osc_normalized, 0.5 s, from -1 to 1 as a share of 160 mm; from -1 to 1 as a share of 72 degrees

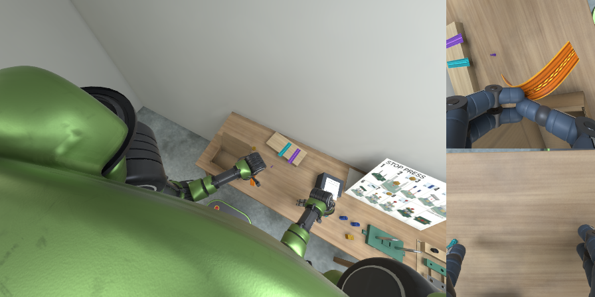R 388 -393 46, 0 -1 -100, -4 100 -1, 126, tips 0 -75 145, 12 74 147, -12 74 147. L 390 -3 153, 44 -23 -87, -74 46 -49, 0, tips 0 4 130, 12 -5 131, -12 -4 131. Base. Camera 87 29 981, 38 21 -90, 48 -88 0

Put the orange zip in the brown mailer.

[0.000, 0.000, 0.000, 0.000, 0.000, 0.000, -1.00, 0.000, 0.000, 0.000, 0.000, 0.000, 0.000, 0.000, 0.000, 0.000, 0.082, 0.542, 0.092, -0.173, 0.101, 0.446, 0.99, 0.000, 0.000, 0.000, 0.000, 0.000, 0.000, 0.000, 0.000, 0.000, 0.000, 0.000, 0.000]
